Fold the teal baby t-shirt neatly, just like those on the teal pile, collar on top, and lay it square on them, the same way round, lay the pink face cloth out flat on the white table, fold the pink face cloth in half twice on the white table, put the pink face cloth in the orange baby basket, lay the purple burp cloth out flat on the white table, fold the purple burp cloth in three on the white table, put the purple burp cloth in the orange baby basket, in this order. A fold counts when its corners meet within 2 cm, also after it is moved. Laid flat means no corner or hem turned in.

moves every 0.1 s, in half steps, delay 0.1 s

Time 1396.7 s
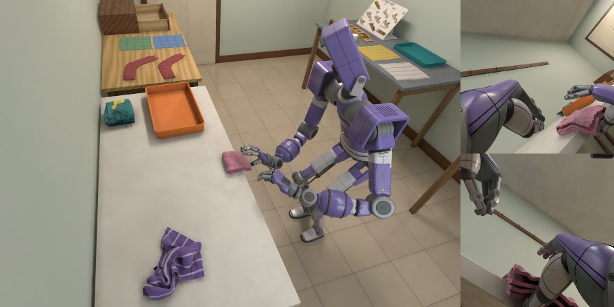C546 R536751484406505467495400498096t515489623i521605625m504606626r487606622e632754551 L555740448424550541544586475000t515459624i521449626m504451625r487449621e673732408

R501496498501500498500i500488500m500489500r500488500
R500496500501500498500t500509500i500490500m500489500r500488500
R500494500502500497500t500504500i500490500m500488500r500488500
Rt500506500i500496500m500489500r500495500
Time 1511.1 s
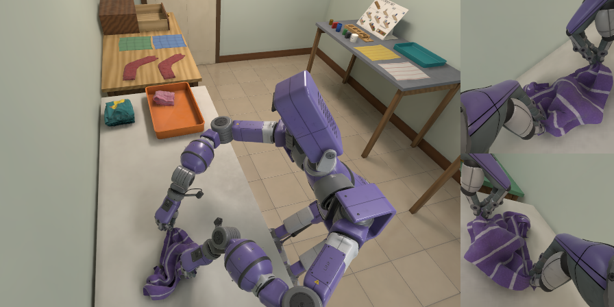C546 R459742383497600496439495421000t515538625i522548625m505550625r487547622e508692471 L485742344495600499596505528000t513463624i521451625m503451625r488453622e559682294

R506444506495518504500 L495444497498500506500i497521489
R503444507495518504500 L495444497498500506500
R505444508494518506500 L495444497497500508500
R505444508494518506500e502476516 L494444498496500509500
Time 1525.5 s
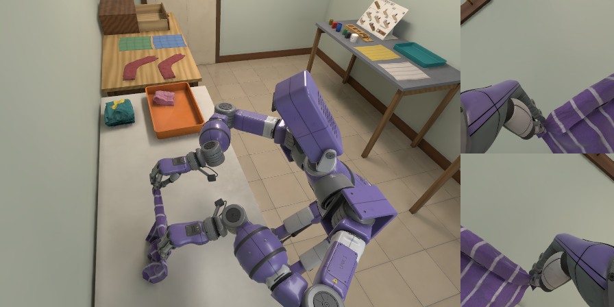C546 R453689391443580483423440477000t514538625i522548625m505550625r487547622e510679479 L469689336442580484577560523000t513463624i521451625m503450625r488453622e564668291

R489500498 L489500498 B495500500
R486500496 L486500496 B493500500
R486500496 L486498496 B492499501
R486498496 L486498496 B491499501
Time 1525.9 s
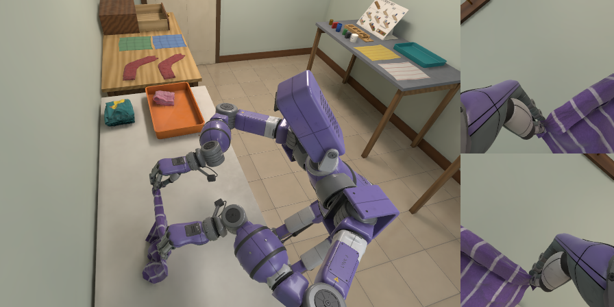C546 R453689391443580483423440477000t514538625i522548625m505550625r487547622e511679479 L469689336442580484577560523000t513463624i521451625m503450625r488453622e565669292

R483500496 L482500495e495492504 B490500500
R479500496 L478500493e490496508 B489500500
R478500493e497494491 L478498493e490498505 B488500500
R476500494 L478500493 B487499501
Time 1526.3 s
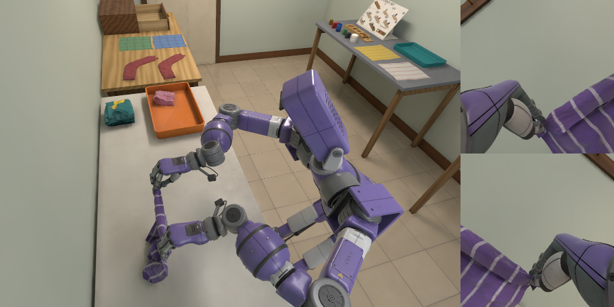C546 R453689391443580483423440477000t514538625i522548625m505550625r487547622e514680479 L469689336442580483577560523000t513463624i521451625m503450625r488453622e568668294

R474498493 L476498494 B486499501
R474502493 L474502493 B486499501
R471498493 L469500492 B485500500
R472498491 L470500490 B485500500
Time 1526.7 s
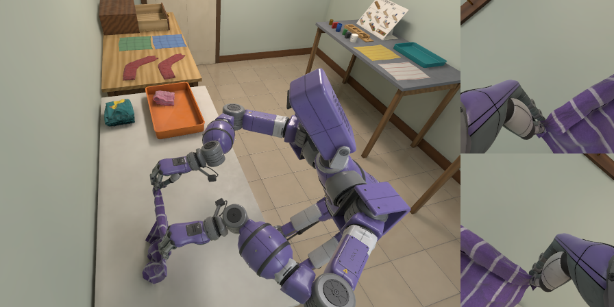C546 R453689391443580483423440477000t514538625i522548625m505550625r487547622e519679478 L469689336442580483577560523000t513463624i521451625m503450625r488453622e571668297

R472498491 L470500490 B484499500
R469500492 L470500490 B483499501
R467500493 L468500491e484496513 B483499501
R469500489e494494480 L468498491e485494512 B482499501
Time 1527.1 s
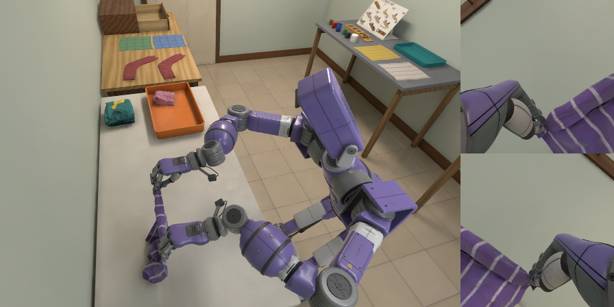C546 R453689391443580483423440477000t514538625i522548625m505550625r487547622e524679476 L469689336443580483577560523000t513463624i521451625m503450625r488453622e575669302

R468498491 L466498490 B482499500
R468498491 L468500491 B482500500
R465502492500502500500 L468502491 B482500501
R466502490 L466500490 B482499501
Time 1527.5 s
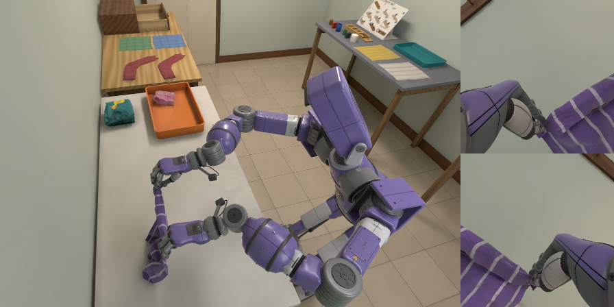C546 R454688391443580482423440477000t514538625i522548625m505550625r487547622e530678474 L470689336442580483577560523000t513463624i521451625m503450625r488453622e579668307

R469498489 L466500490 B483499501
R469500492 L467500493499502502500 B483499500
R469500492 L470500490 B483499500
R468502491 L469500489 B483500501
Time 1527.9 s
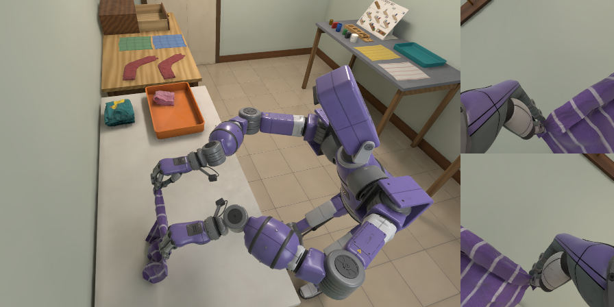C546 R454688391443580483423440477000t514538625i522548625m505550625r487547622e535678471 L470689336442580483577560523000t513463624i521451625m503450625r488453622e582669312

R471498493 L471498493e482496520 B484500501
R472498491 L472500491e482494520 B484499501
R471500493 L470500490 B485499500
R474498493 L473498494 B486499500
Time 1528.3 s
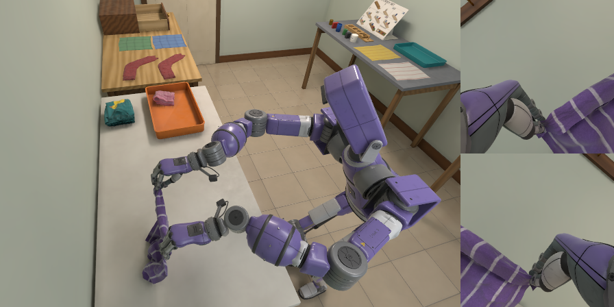C546 R454689391443580483423440477000t514538625i522548625m505550625r487547622e541678468 L470689336442580483577560523000t513463624i521451625m503450625r488453622e586669318

R474500493 L474500493 B486500500
R477500492e498490477 L477502492 B487500501
R478500493 L478500493 B488500501
R480500494 L480500494 B489499501
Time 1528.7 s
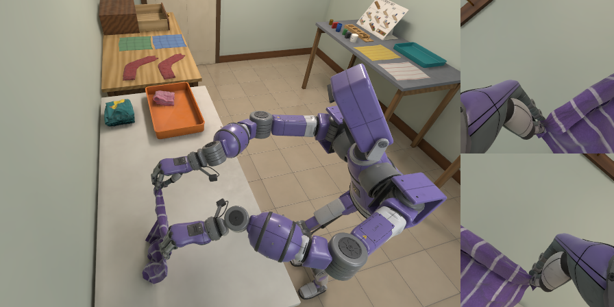C546 R454689391443580483423440477000t514538625i522548625m505550625r487547622e546677464 L470689336442580483576560523000t513463624i521451625m503450625r488453622e588669324

R481502497 L482500495 B490499500
R483498496 L483500496 B491500500
R485500497 L484500495 B492500500
R489500495 L487500494 B494500500
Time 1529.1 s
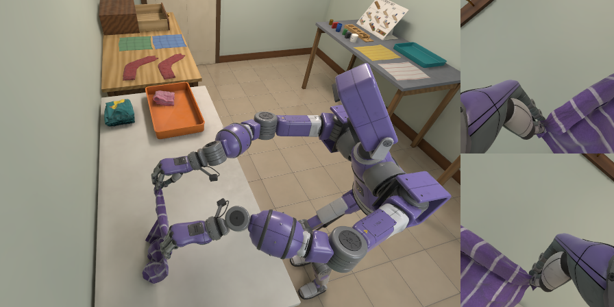C546 R454689392443580483423440477000t514538625i522548625m505550625r487547622e550676461 L471689336442580483576560523000t513463624i521451625m503450625r488453622e590669329

R491500496 L491498496 B495500500
R491500499 L491500499 B496500500
R494500498 L494500498 B497500500
B498500500
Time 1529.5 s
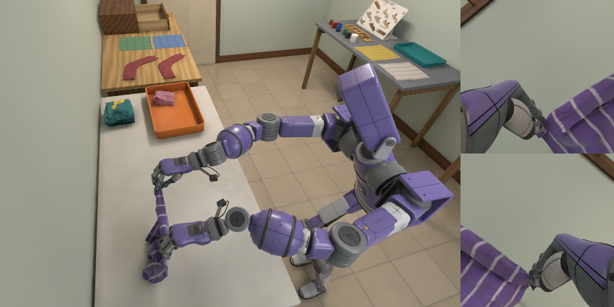C546 R454689391443580483423440477000t514538625i522548625m505550625r487547622e553675459 L471689336442580483576560523000t513463624i521451625m503450625r488453622e591670332

hold
hold
R500500500 L500500500
hold
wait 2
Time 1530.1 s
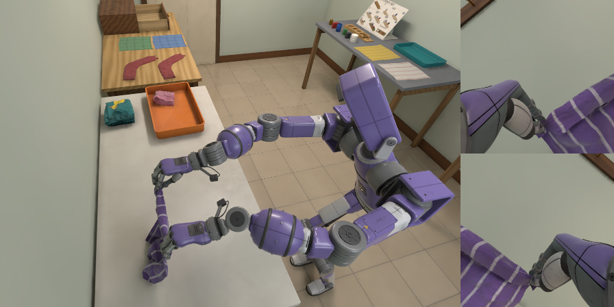C546 R455689391443580483423440477000t514538625i522548625m505550625r487547622e553675459 L471689336442580483576560523000t513463624i521451625m503450625r488453622e591670333

R506504502 L506504502
R512510503 L512510503
R517518506 L518518505
R523522508 L523522508
R530528510 L531528508501500498500
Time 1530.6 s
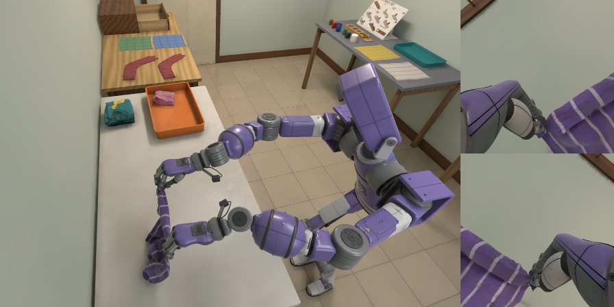C546 R457690392442580483424440477000t514538625i522548625m505550625r487547622e553677462 L473691337442580483576561523000t513463624i521451625m503450625r488453622e592671330

R534530510 L534530510
R537534510501500498500 L534532510
R536532511 L534532510
R536534511499500497500 L537532510
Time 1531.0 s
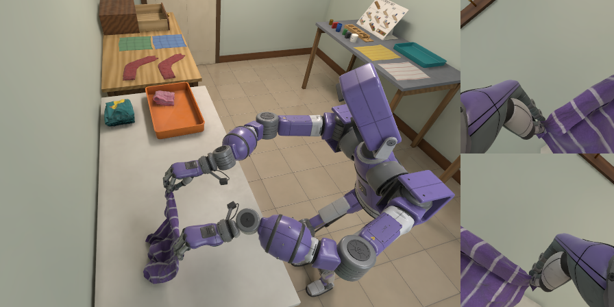C546 R464697394443580483423440477000t514538625i522548625m505550625r487547622e553682469 L480697339442580483577560523000t513463624i521451625m503450625r488453622e596674324

R536532511 L537534510499500497500e520510477
R535532508 L536534511e518508480
R534532510501500498500e506512528 L536532511e518510480
R536534511e506512528 L536536511501500498500
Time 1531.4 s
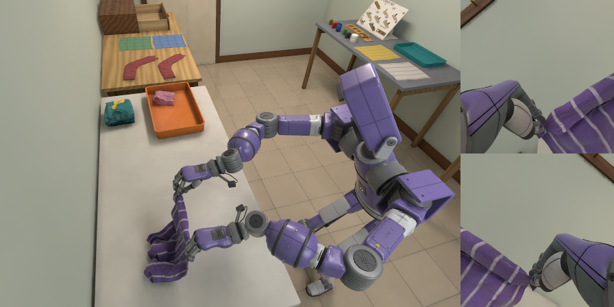C546 R471703396443581483423441477000t514538625i522548625m505550625r487547622e555686476 L487703341443580483577560523000t513463624i521451625m503450625r488453622e601677319

R536532511 L534532510
R536534511 L537532510
R536532511501500498500 L536532511501500498500
R536532511 L536532511
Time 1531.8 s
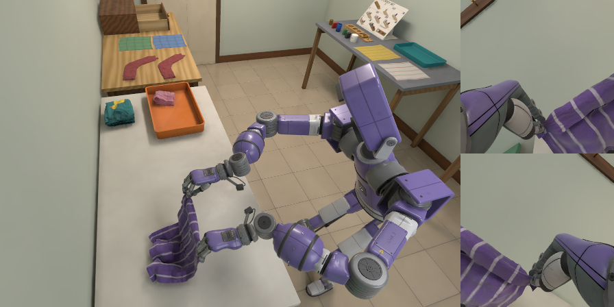C546 R479710398444581483423441477000t514538625i522548625m505550625r487547622e556690482 L495710343443581483577559523000t513463624i521451625m503450625r488453622e604681315

R534532510 L536532511
R536534511 L537534510
R537534510501500498500 L536534511
R536534511e510512518 L536532511499500497500e514510490
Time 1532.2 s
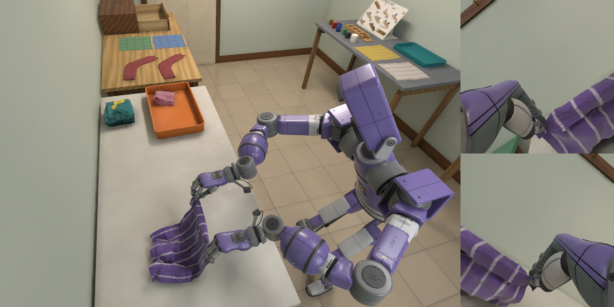C546 R486717401444581483422442477000t514538625i522548625m505550625r487547622e558694486 L502717346444581484578559523000t513463624i521451625m503450625r488453622e608685313

R534532510e510510518 L534532510e514508490
R536532511e510514518 L534532510e515512491
R536534511499500497500 L537536510501500498500e515516491
R537534510 L537532510
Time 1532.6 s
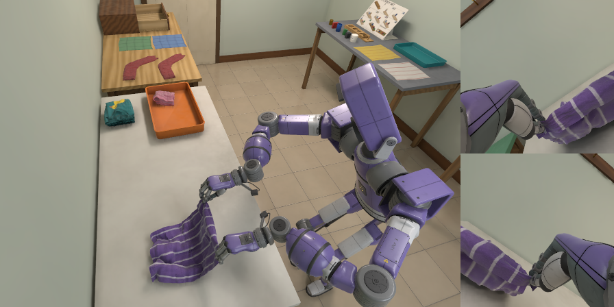C546 R494724403445582484422442476000t514538625i522548625m505550625r487547622e560697490 L510724348445582484578558523000t513463624i521451625m503450625r488453622e611687311

R536532511 L536532511
R536534511 L536534511
R536532511 L536534511501500498500
R536534511501502498500 L536532511
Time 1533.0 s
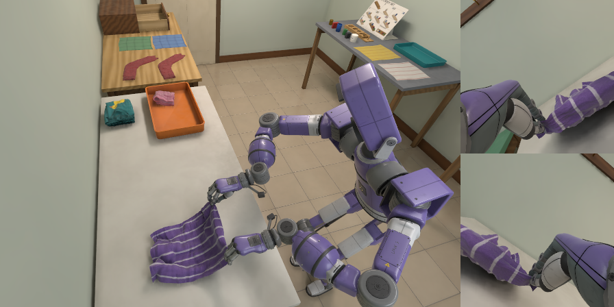C546 R501731405445582483421443477000t514538625i522548625m505550625r487547622e563701493 L517731350445582484578557523000t513463624i521451625m503450625r488453622e614691309

R536534511 L536532511499500497500
R537532510501500498500e510512511 L537534510e512512496
R536532511e511510512 L537532510e512512496
R531528511e510512511 L532528509e511514498
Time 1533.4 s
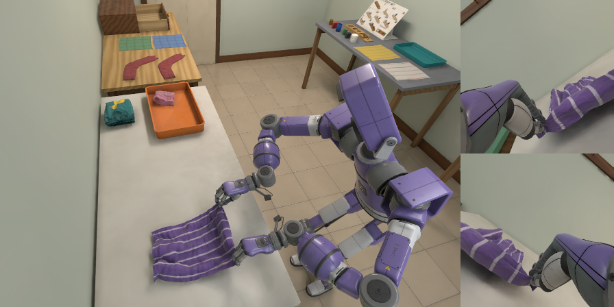C546 R509738407446583484421444477000t514538625i522548625m505550625r487547622e566705496 L525738353446583484579556523000t513463624i521451625m503450625r488453622e617695308

R528526509e511514509 L528526509e510514499
R520520506 L520520506
R514514504 L516514505501500498500
R508508503 L508508503
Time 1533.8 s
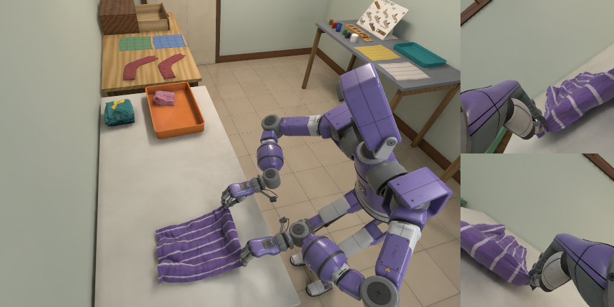C546 R515743409446583484421444477000t514538625i522548625m505550625r487547622e568707498 L531743354446583484579556523000t513463624i521451625m503450625r488453622e619698308

hold
hold
hold
hold
B496500500
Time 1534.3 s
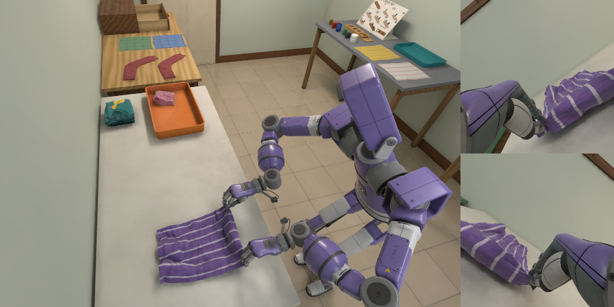C546 R516744410446583484421444476000t514538625i522548625m505550625r487547622e568708498 L532744355447583484580556524000t513463624i521451625m503450625r488453622e619698308

B485500500
B469500500
B455500501
B445500501
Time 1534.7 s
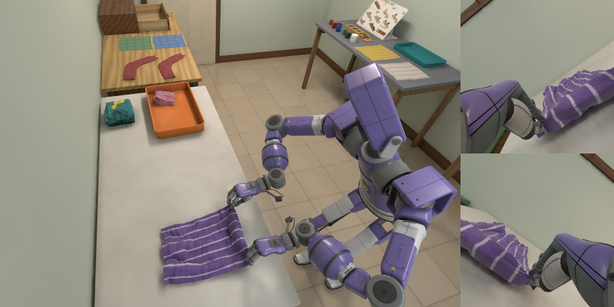C546 R523744412447583484420444476000t514538625i522548625m505550625r487547622e574708500 L539744357447583484580555524000t513463624i521451625m503450625r488453622e625698309

B441500501
B445500501
B454500501
B467500500
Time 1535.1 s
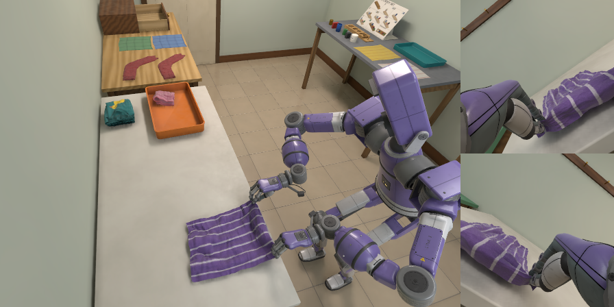C546 R546743418446583484421444476000t514538625i522548625m505550625r487547622e596708506 L563743363446583484579556524000t513463624i521451625m503450625r488453622e648698316

B483500500
hold
hold
hold
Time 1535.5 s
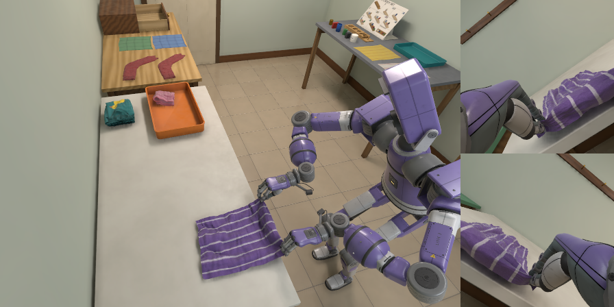C546 R552744420446583484421444476000t514538625i522548625m505550625r487547622e605708509 L569744365447583484579556524000t513463624i521451625m503450625r488453622e657698318

hold
hold
hold
hold
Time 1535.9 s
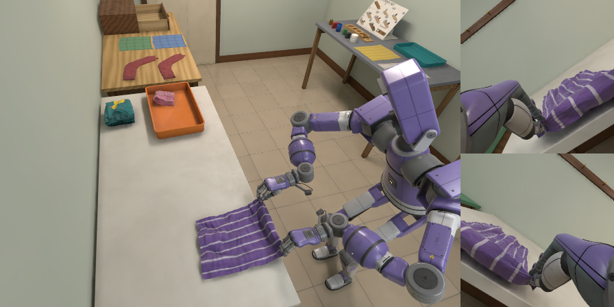C546 R552744420446583484421444476000t514538625i522548625m505550625r487547622e604708509 L568744365447583484580556524000t513463624i521451625m503450625r488453622e656698318

hold
R506506502 L506506502
R509512504 L509512504
R517522506 L517522506
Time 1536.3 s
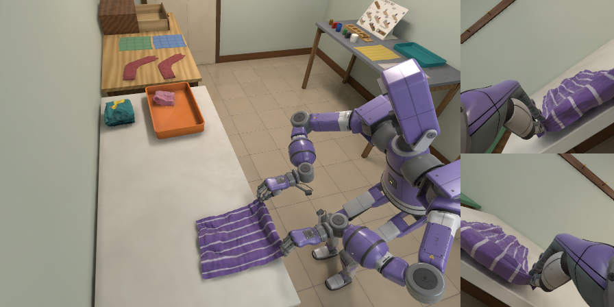C546 R553745420446583484421444476000t514538625i522548625m505550625r487547622e605708509 L569745365447583484580556524000t513463624i521451625m503450625r488453622e656698318

R521528509 L521528509
R524532511 L524530511
R522530510 L522528510
R519524508 L519524508
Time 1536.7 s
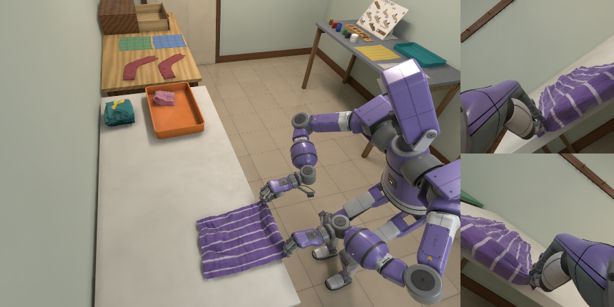C546 R557750422446583484421444476000t514538625i522548625m505550625r487547622e607711510 L573750367447583484580556524000t513463624i521451625m503450625r488453622e658702319

R516518505 L514518504
L508510503
R502504501
hold
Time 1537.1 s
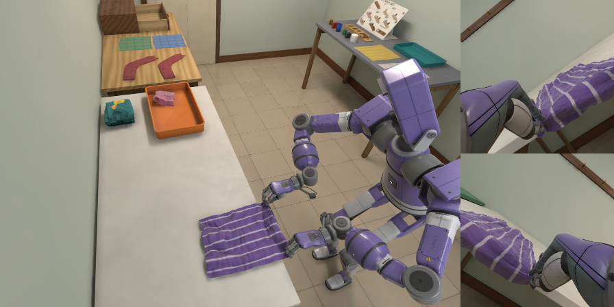C546 R559753423446583484421444476000t514538625i522548625m505550625r487547622e609713511 L576753368447583484580556524000t513463624i521451625m503450625r488453622e659704319

hold
hold
hold
hold
L498500499
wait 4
Rt504531485i497483492m500493496r500502500 Lt505469486i498518492m502508496r499498500
Rt502514494i499498499m499504499r500507500 Lt503486494i499503498m501496499r499489501
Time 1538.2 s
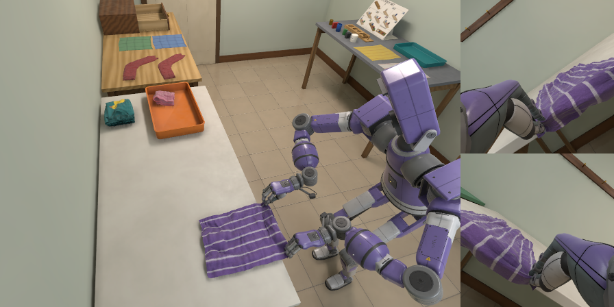C546 R559753422446583484421444476000t514538625i522549625m505550625r487547622e609713511 L575753368447583484580556524000t513463624i521451625m503450625r488453622e659704319

Rt501494499i500515500m499515500r499517501 Lt502506499i500485500m501485500r499478502
Rt501486500i500519501m499520501r500518500 Lt502513500i500481500m501480501r500484500
Rt501481501i499519499m500517501 Lt502517501i500479499m501483500r501492498
Rt500488501i499512500m500508500r501508499 Lt501511501i500488500m500492500r501494498
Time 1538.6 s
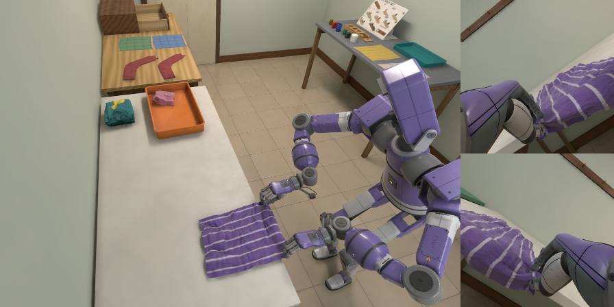C546 R559753423446583484421444476019t515530624i522563626m504566626r487564622e609713511 L575753368447583484580556524020t515470624i521437625m504434626r487434623e659704319

Rt500496500i499504499r500505500 Lt500504500i500496500
Rm500499500 Lm500501500r500496500
Rt500501500i500499500r500502500 Lt500499500
hold
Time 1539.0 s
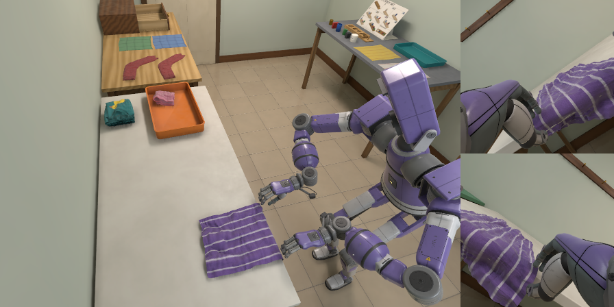C546 R559753423446583484421444476032t515523624i521570625m504570625r487570622e609713511 L575753368447583484580556524032t515477624i521430625m504430625r488430621e659704319

hold
hold
hold
hold
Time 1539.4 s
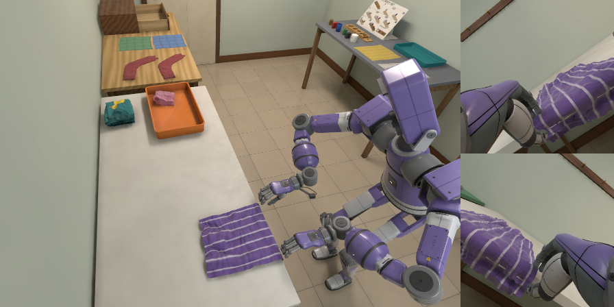C546 R559753423446583484421444476031t515523624i521570625m504570626r487570622e609713511 L575753368447583484580556524031t515476624i521430625m504430625r488430621e659704319

hold
hold
hold
hold
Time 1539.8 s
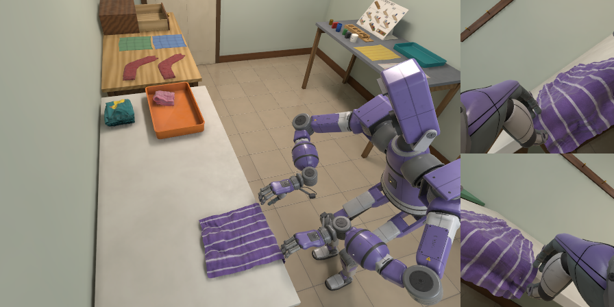C546 R559753423446583484421444476031t515523624i521570625m504570626r487570622e609713511 L575753368447583484580556524031t515476624i521430625m504430625r488430621e659704319

hold
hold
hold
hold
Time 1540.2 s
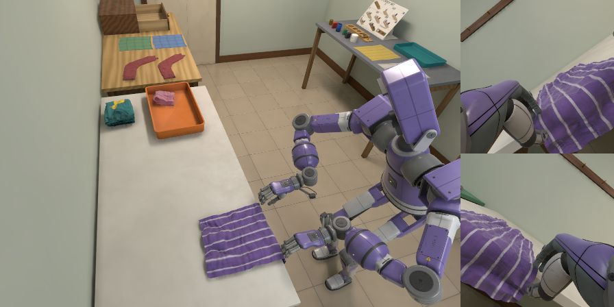C546 R559753423446583484421444476031t515523624i521570625m504570626r487570622e609713511 L575753368447583484580556524031t515476624i521430625m504430625r488430621e659704319

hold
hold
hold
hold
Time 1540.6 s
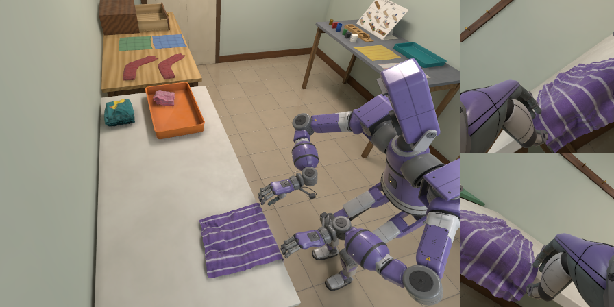C546 R559753423446583484421444476031t515523624i521570625m504570626r487570622e609713511 L575753368447583484580556524031t515476624i521430625m504430625r488430621e659704319

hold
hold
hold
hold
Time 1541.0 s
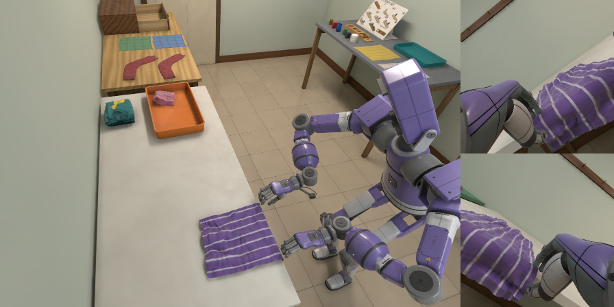C546 R559753423446583484421444476031t515523624i521570625m504570626r487570622e609713511 L575753368447583484580556524031t515476624i521430625m504430625r488430621e659704319

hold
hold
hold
R497492501501502496500t500505500i500495500m500494500r500495500 L498492499499500497500t500496500i500504500m500505500r500505500
R494482501503502492500 L495482497502500494500e494478494
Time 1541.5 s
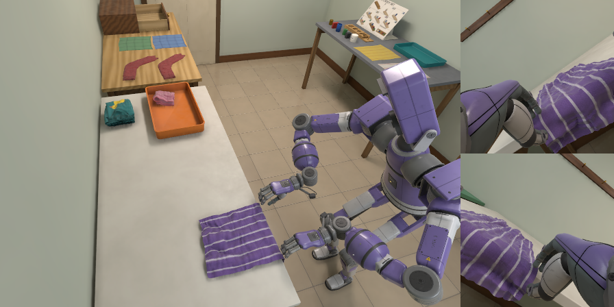C546 R559753423447583484420444476031t515524624i521570625m504570626r487570622e609713511 L576753368447583484580555524031t515476624i521430625m504430625r488430621e659704319

R491470499504500486500t500505500i500495500m500494500r500495500 L492470495503500488500t500496500m500505500
R487464498505500482500t500505500i500495500m500494500r500495500e478462500 L490464493504502483500t500496500i500504500m500505500r500505500
R485458497506500480500i500495500m500494500r500495500 L487458494507502478500t500496500m500505500
R485458497508500477500t500504500i500495500m500494500r500495500 L484456495508500477500t500496500i500504500m500505500r500505500
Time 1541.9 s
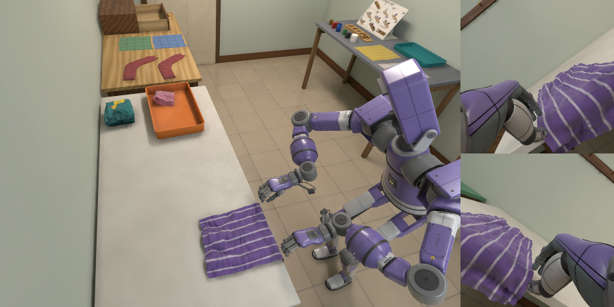C546 R558747423455589487415454476017t515530624i521563625m504561626r487563622e606708511 L574747367455588486585547524020t515471624i521435625m504437625r488436621e658699318

R483458496507500474500t500504500i500495500m500494500r500494500 L484458495507500474500t500496500i500504500m500505500r500505500
R482460495507500474500t500505500i500495500m500494500r500494500 L484462495507500474500t500496500i500504500m500505500r500505500
R482464495507500474500t499505500i500494500m500494500r500494500 L483464494506500476500t500496500i500504500m500505500r500505500
R482468495507500474500t499505500i500494500m500496499r500494500 L482466495506500476500t500496500i500504500m500505500r500505500e481458504
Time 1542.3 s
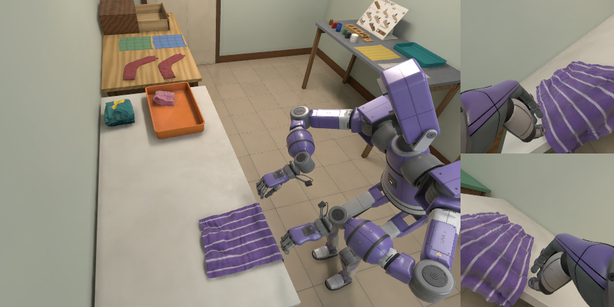C546 R555739422472596492408471473005t516535625i521557626m504554626r487556622e601700509 L571739366472595492592530527009t515466624i521440625m504443625r488442621e655690317

R482470495507500474500t500505500i500494500 L482470495507500474500t500496500i500504500m500505500r500505500e478458507
R482472495506500476500t500505500 L482474495507500474500t500496500i500504500m500504500r500505500
R482478495507500478500t500503499i500497499m500499500 L483478494508500477500t499496500i500504500r500503500
R484484495506500480500t501514495i499491496m500496498 L484484495506500480500t499496500i500504500
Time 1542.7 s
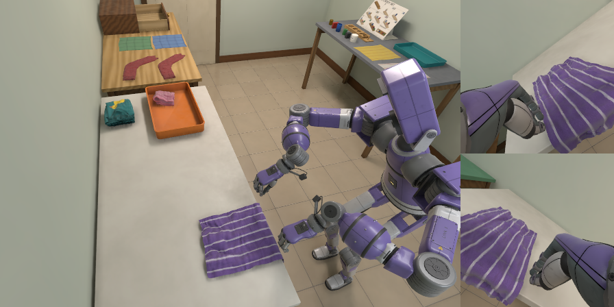C546 R552733421490599497404489472000t515540625i521552626m504551625r487551622e597694504 L568733365489599497595511528000t516461624i521444625m504449626r487448622e651683318

R489490498505500484500t503524489i499485493m500493496 L488488497505500484500t500496500i500505500
R492492497502500489500t502517493i499489496m500495498 L491492499502500489500t501493498i500504499m500502499
Rt501507498i499495498m500499500e496488495 L496496499501500496500t502481492i499510495m500506497
R498500499501500498500t501500500i497498499m501500501 Lt503478490i499512494
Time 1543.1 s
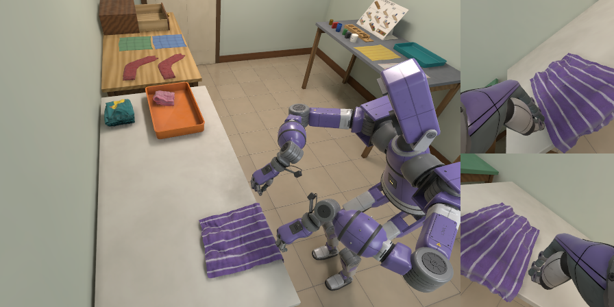C546 R550731421500600500404500472000t514545623i523550626m503549624r487551622e595691500 L566731364499600499596501528000t515458624i521448626m504450625r487449622e648680320

Rt501500500i499498499 Lt502488495i500507497m500503498
Rt501501499 Lt501499500i500502500m501500500
Lt501500500i500501500
Lt500500499
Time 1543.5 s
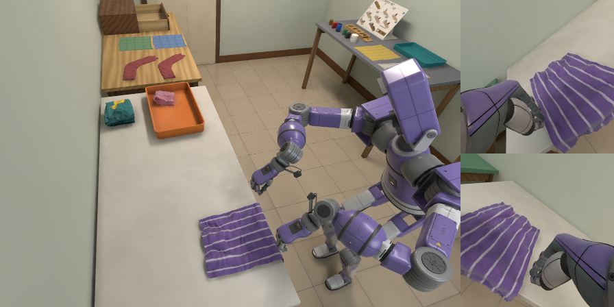C546 R550731421500600500404500472000t514542624i521551626m504549625r487551622e595690500 L566731364499600500596501528000t515456624i521447626m504450625r487449622e647680321

B503500500
Lt500498499i500502499 B513500500
B526500500
B540500499
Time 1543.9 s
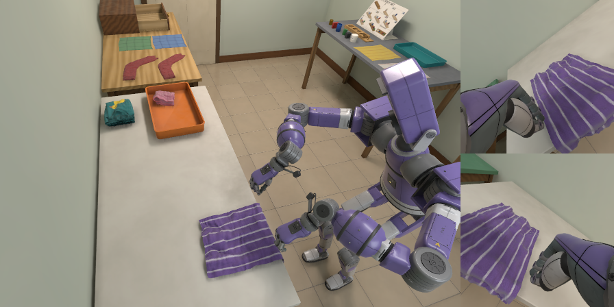C546 R548731420500600500404500472000t514541624i521551626m504549625r487551622e593690500 L564731364499600499596501528000t515458623i521447625m505450625r487449622e646680320

L494504498501500498500 B551500499
R496502499 Lt500497499 B559500499
B564500500
Li500503499 B565500500
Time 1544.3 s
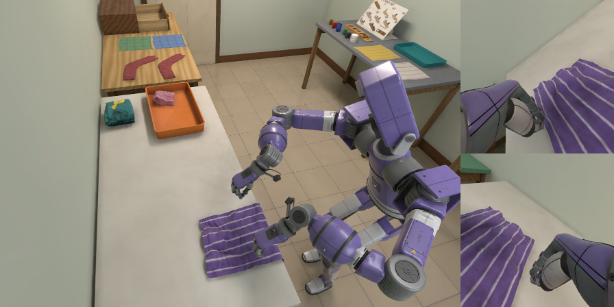C546 R526731414500600500404500472000t514541624i521551626m504549625r487551622e575690494 L543731358499600500596501528000t515458623i521447625m505450625r487449622e627680315

B563500499
B558500499
B549500499
B539500500
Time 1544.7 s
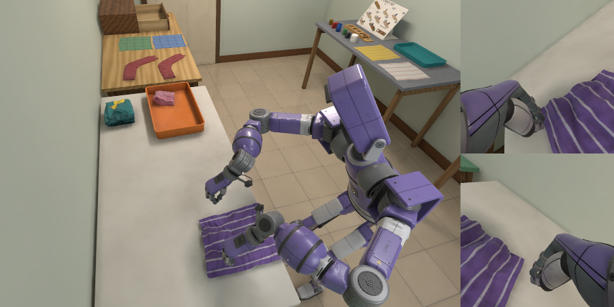C546 R501731407500600500404500472000t514541624i521551626m504549625r487551622e549690487 L517731350500600500596500527000t515458623i522448625m505450625r487449622e601680307

B527500500
B514500500
hold
hold
